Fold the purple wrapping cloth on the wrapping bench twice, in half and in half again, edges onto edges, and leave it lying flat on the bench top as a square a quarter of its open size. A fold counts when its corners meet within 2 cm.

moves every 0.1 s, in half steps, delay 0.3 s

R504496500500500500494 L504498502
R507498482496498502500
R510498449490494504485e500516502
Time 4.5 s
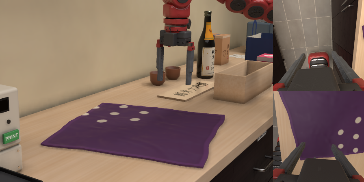C514 R528569557500600500416500555080e575506573 L603556459500600500416500555080e647473478

R514498413482490509500e496530504
R514496385477488511492e498536496
R516494369473486513500
R517494361471484513490
R519496361471484513500
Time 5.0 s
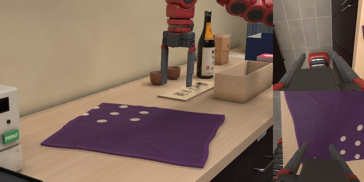C514 R530569544496600492414500551057e575510574 L603556459500600500416500555080e647473479

R519496361469484514493e518522459
R520496365471484513500e522520457
R516494373473486515495
R515492385475488513500 L504496500
R511494403479490511500
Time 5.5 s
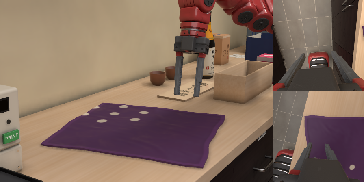C514 R533569513489595470408502540040e578516566 L603556459500600500416500555080e647474479

R509494435484492509500
R506494466 L504496502
hold
hold
hold
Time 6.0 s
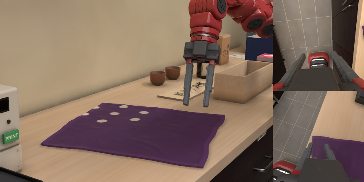C514 R535569494485589456405500532035e580519559 L603556458500600500416500555080e647474478

R502496500
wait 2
R504494500
hold
R504494500
hold
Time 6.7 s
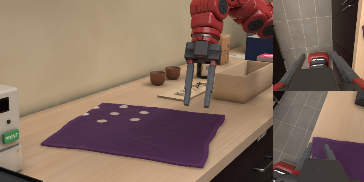C514 R535568494485588455405500532035e580519559 L603556459500600500416500555080e647473479

hold
R502518498
R500544494
R497570488
R495580486
R497584486
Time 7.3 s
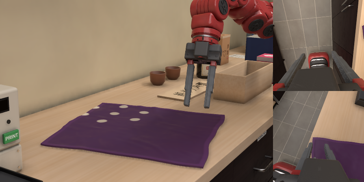C514 R535571493485588456405500532035e581521558 L603556459500600500416500555080e647473479

R497576488
R500564492
R500548492
R502528496
R502510498
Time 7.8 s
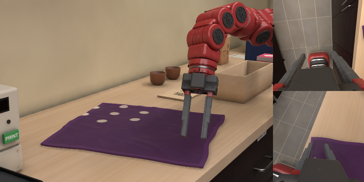C514 R534589490485588455405500532035e583529552 L603556459500600500416500555080e647473479

hold
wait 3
R504498500
R508500496
R510506490
R510528492
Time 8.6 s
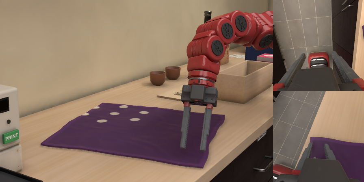C514 R534593489485588455405500532035e584530551 L603556459500600500416500555080e647473478

R506548496
R504548502
R502528504
hold
R502512504 L500500500
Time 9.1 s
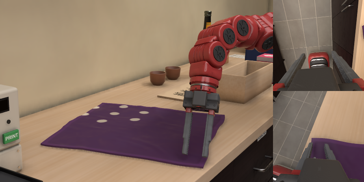C514 R535599488485588455405500532035e585533548 L603556459500600500416500555080e647473479

R502508504
R502506504502500498490
hold
R504506506502502498490
R504504504502502500490
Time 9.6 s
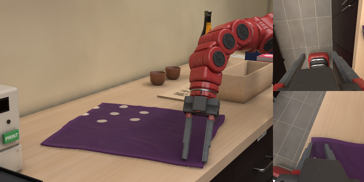C514 R535600488484588455405500532035e585533549 L603556459500600500416500555080e647474478

R504504502502500500490
R504502502502500500490
R504504504502500498491
R502502504502500498492
R502502502500500500495
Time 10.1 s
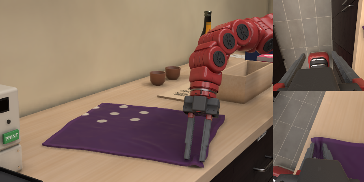C514 R535599488484588455405500533015e585533549 L603556459500600500416500555080e647474478

hold
R502502500500500500500
hold
hold
hold
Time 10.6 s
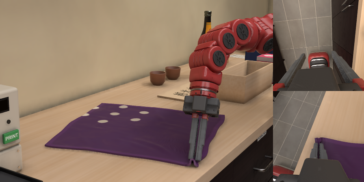C514 R535599488484588455406500533005e585533549 L603556459500600500416500555080e647474478

R502498500
R502494502
R505472512
R509446524
R516420543500502500490
R521408555500504498500
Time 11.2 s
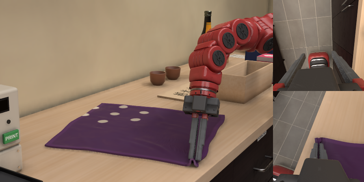C514 R535599488485588455405500533005e585533549 L603556459500600500416500555080e647474478

R527412571502508498500
R530418575502510498500
R534430584504512496500
R536436588504512496500
R537446596502512496500
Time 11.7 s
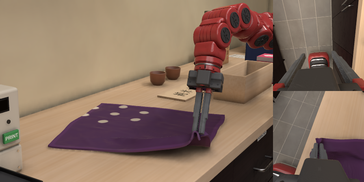C514 R539582499482588457407499536004e585529567 L603556459501600500416500555080e647474478

R539460602502510496500
R541478606502506496500
R543490606502504498500e527494599
R541506606502504498500e537500598
R543518606502504498500e545506594
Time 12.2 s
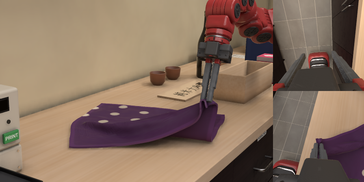C514 R546570520480589460410499545004e587525589 L603556459501600500416500555080e647474478

R541534604502510496500e554516586
R539546598504518496500e560516575
R534560584504524496500e563526555
R529572569506524496500e564544531
R520570551504518498500e553546515
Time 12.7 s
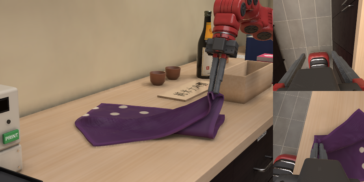C514 R555574543478590462413500549004e598527610 L603556459501600500416500555080e647474478

R514564535
R507538520
hold
R504500502
hold
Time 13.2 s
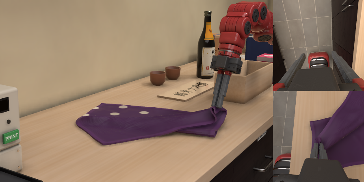C514 R560589556476591468420500560004e609534616 L603556459500600500416500555080e647474478

hold
R504510500
R504524500
R504532502
R502528502500500500531
hold
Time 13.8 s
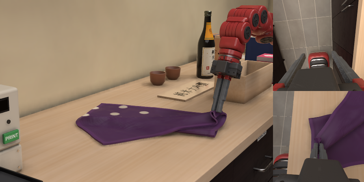C514 R560592557476592468420500560004e610535615 L603556459500600500416500555080e647474478

hold
R502496502
R502494502
R502488500
R502480500
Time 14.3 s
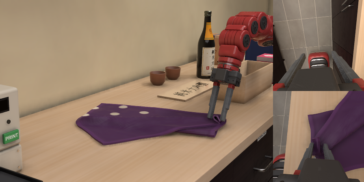C514 R560596557476592468420500560035e610537615 L603556459500600500416500555080e647474478

R500458494
R491438484498500502500
R467422472496502504500
R444422465494502504500
R420430456492502506500
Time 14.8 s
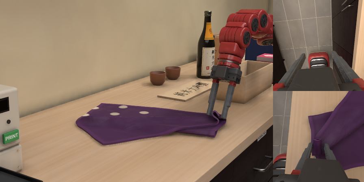C514 R560592556476592468420500560035e609535615 L603556459500600500416500555080e647474478

R404438455490502508500
R396448455488504509500
R394452457488504511500
R394458457488504511500
R392458457489504513500
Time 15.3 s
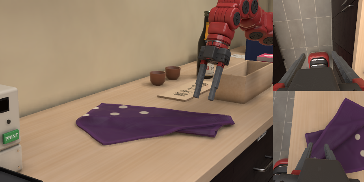C514 R543576547472589463421500561035e594530606 L603556459500600500416500555080e647474478

R390460455489506513500
R388458457489506513500
R388460457490506510500
R390460459492504510500
R390460457492504510500
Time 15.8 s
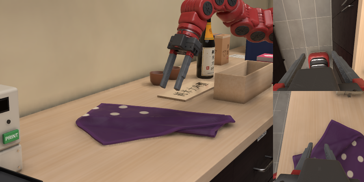C514 R518567537465583456423501563035e580525593 L603556459500600500416500555080e647473478

R396462461494504510500
R408468462496504506500
R422472468
R439476475
R457482482
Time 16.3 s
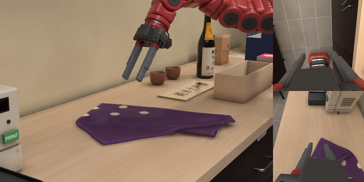C514 R493559527460577451424502565035e566514574 L603556459500600500416500555080e647473478

R476488491
hold
hold
hold
hold
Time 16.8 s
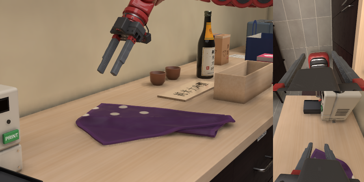C514 R481555521459577451424501565035e559502565 L603556459500600500416500555080e647473478

hold
R502498504
hold
hold
R504496502
hold
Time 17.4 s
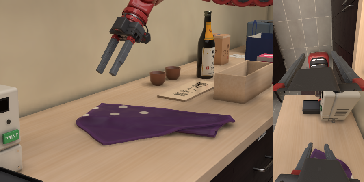C514 R481555522458577452425500566035e560503565 L603556459500600500416500555080e647473478

hold
L504498502
R502504502e498500494 L504504502e498512498
R502514502e498512494 L504516502e498524498
R504530502e498528496 L504530502e498538498
R502540500e498540496 L504542500e496548498
R502554500e498550496 L504554500e496558498
R502558502e498554496 L504560502e496564498
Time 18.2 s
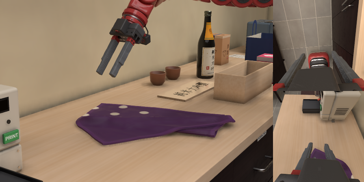C514 R481558522458577452425501566035e560505565 L603558459500600500416500555080e647476479

R504556502e500554496 L502558502e496562500
R504548500e500550496 L502550502e496558500
R504550500e498550496 L502550502e496558500
R502548500e498548496 L502548502e498558498
R502548502e498548496 L504548502e498556498
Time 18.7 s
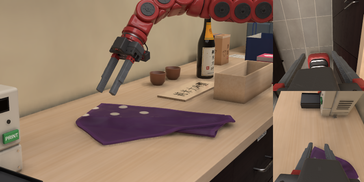C514 R481570522458577452425500566035e560518565 L603571459501600500416500555080e647489478

R502546500e498550496 L504548500e498556498
R504550500e498552496 L504552500e498558498
R504550502e498552496 L502552500e496560498
R504550502e498550496 L502552502e496560500
R502546502e498548496 L502546502e498556500
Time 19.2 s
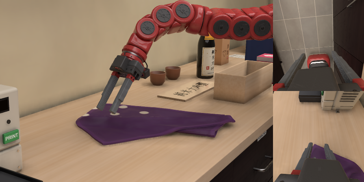C514 R481582522458577452425500566035e559530565 L603583459500600500416500555080e647501478

R502538500e498544496 L504538502e500552498
R502526500e500532498 L504526502
Re498516498
hold
R504498502
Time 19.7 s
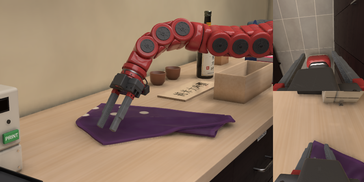C514 R481594522458577452425500566035e559541565 L603594459500600500416500555080e647512478

hold
hold
hold
R504500502
R506516502
R508534502
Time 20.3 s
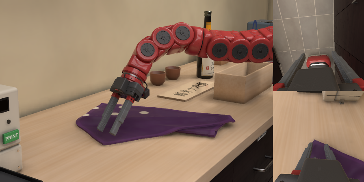C514 R481595522458577452425500566035e559542565 L603595459500600500416500555080e647513478

R508536500
R504524500
R506514500
R504512500
R504510500 L500500500
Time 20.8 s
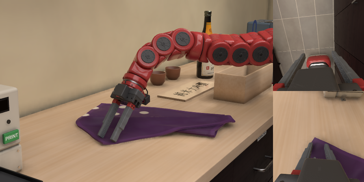C514 R482599522458576451425500566035e560545565 L603595459500600500416500555080e647513478

R504508500502500498490
R506508502
R506508502500500498490
R506508502500500498490
R504508502500500498490
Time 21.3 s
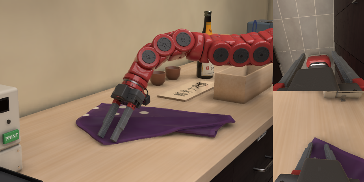C514 R482599522457576451425500566027e560546565 L603595459500600500416500555080e647513478

R504506502502500498490
R506506502502500498492
R504506500502500498492
hold
hold
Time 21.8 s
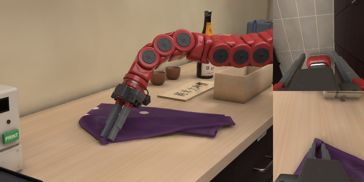C514 R482599522457576451425500566007e560546566 L603595459500600500416500555080e647513478

hold
R502500500
R504498502
R503478514502500500495
R501456528
R498430548500504500500
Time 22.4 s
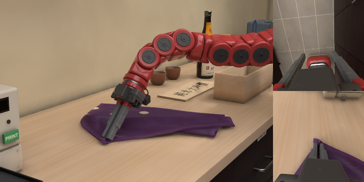C514 R482599522457576451425500566006e560545565 L603595459500600500416500555080e647513478

R497420564500508498500
R496422580502516496500
R492430586504522496500
R492438592504526496500
R491446599504530496500
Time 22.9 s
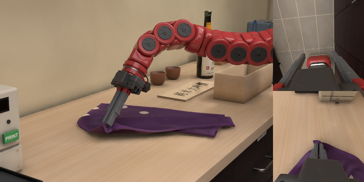C514 R481588531456577453427500568003e560540572 L603595459500600500416500555080e647513478

R493458606504532496500
R493470606504532494500
R491484609504532496500
R491498611504532496500
R491514611504530498500
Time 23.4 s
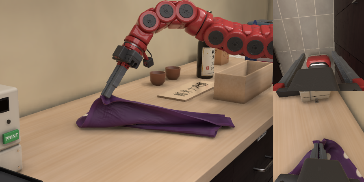C514 R479576553450580466444500583003e562532579 L603595459500600500416500555080e647513478

R493528604504526498500
R495542598502518498500
R496550586502512498500
R497548570
R497538552
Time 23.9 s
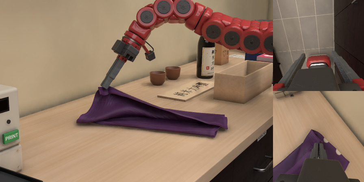C514 R476578577447582479463500593003e561532586 L603595459500600500416500555080e647513478

R501524530
hold
R504500504
hold
hold
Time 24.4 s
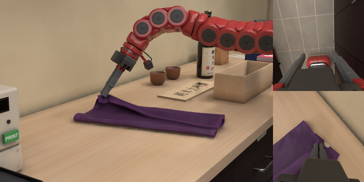C514 R475588590447582481466499594003e561535593 L603595459500600500416500555080e647513478

hold
hold
R502496498
hold
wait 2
R502514504
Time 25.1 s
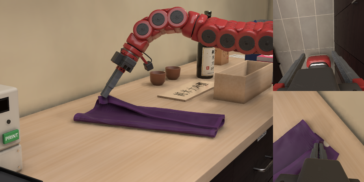C514 R475588590447582482466499594003e561535592 L603595459500600500416500555080e647513478

R500532506
R500544506
R498538506500502500532
R500522504
hold
R502494500
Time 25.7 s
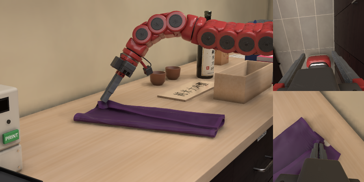C514 R475594591447583481467500594003e560539593 L603595459500600500416500555080e647513478

R502490500
R502486500
R504482500
hold
hold
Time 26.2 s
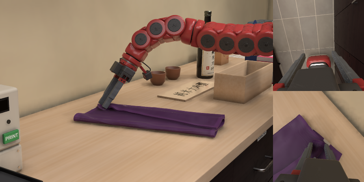C514 R474596591447583482467499594035e560539593 L603595459500600500416500555080e647513478

R502496500
hold
hold
hold
R504494500
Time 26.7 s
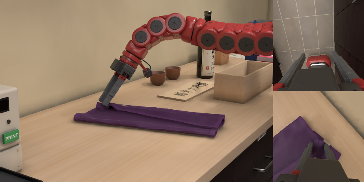C514 R474594591447583482467499594035e560538593 L603595459500600500416500555080e647513478

R504486500e498488496 L504488500e498494500
R504472500e498474496 L504472500e498480500
R502454500e498458498 L504454500e498464500
R502446502e498452500 L504448502e498456500
R504452502e498454500 L504454502e496460500
R504470502e498466498 L502470502e496472500
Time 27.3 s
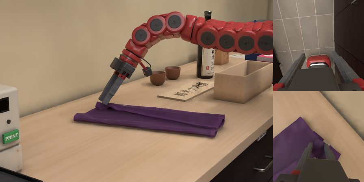C514 R474591591447583482467500594035e560534593 L603593459500600500416500555080e647509478

L502486502
hold
R502496500
hold
hold
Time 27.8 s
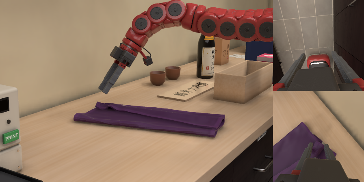C514 R474584591447583482467499594035e560527593 L603586459500600500416500555080e647503478

R504496500500502500494
R506498494502514500500
R507498486506526498488
R507496480508534498500
R507496480510538496493
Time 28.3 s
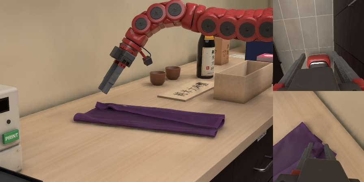C514 R474584591447583482468499595035e560527592 L603585459500600500416500555080e647503478

R507498482510538496500
R509500482510538496494
R509500482508538496500
R509500480508538496497
R509500482510538496500
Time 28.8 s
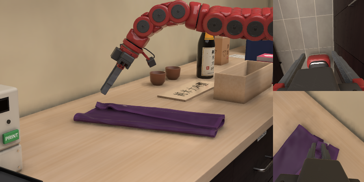C514 R475584587447585502494494600010e561525576 L603585459500600500416500555080e647503478

R507504482510538496495
R507516482508534498500
R507530482506528498500
R507542488
R506544494
